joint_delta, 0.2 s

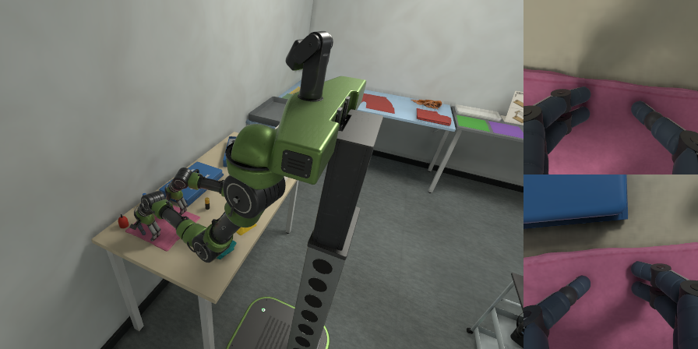R joints -14 23 73 -11 -57 -162, 661 -100 18, 0 0 -100, -100 2 0, 42, tips 0 -30 145, 12 29 146, -12 29 146. L joints -14 23 73 -12 -57 -162, 662 95 18, 0 0 -100, 100 1 0, 42, tips 0 30 146, 12 -29 147, -12 -29 147. Torso joints 638. Base. Camera -159 750 1014, 33 -76 -56, -90 -43 6

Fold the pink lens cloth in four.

R500501491499507502501t500499500i500500500m500500500 L500501491499507502499t500500500i500500501m500500501 B500500500
